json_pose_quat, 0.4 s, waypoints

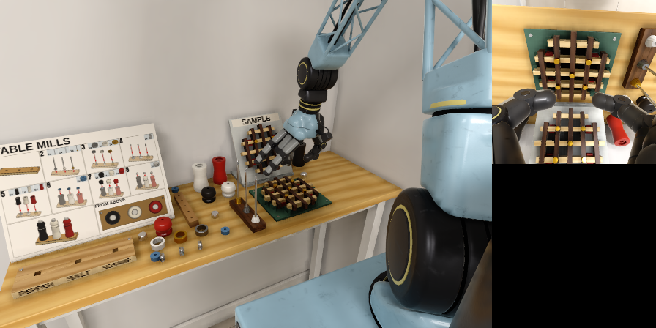R 615 -137 152, 16 4 -99, -6 100 3, 47, tips 0 -36 158, 30 124 157, 0 34 160, -30 124 157. Base. Camera -73 313 547, 83 -34 -44, -38 -93 -1
{"arm": {"position": [0.615, -0.137, 0.152], "rotation": [0.081, -0.027, 0.996, 0.016], "gripper": 0.047, "thumb": [0.000, -0.036, 0.158], "index": [0.030, 0.124, 0.157], "middle": [0.000, 0.034, 0.160], "ring": [-0.030, 0.124, 0.157]}, "base": [0.000, 0.000, 0.000]}

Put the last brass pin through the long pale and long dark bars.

{"arm": {"position": [0.586, -0.140, 0.152], "rotation": [0.082, -0.028, 0.996, 0.017], "gripper": 0.048, "ring": [-0.030, 0.125, 0.157]}}
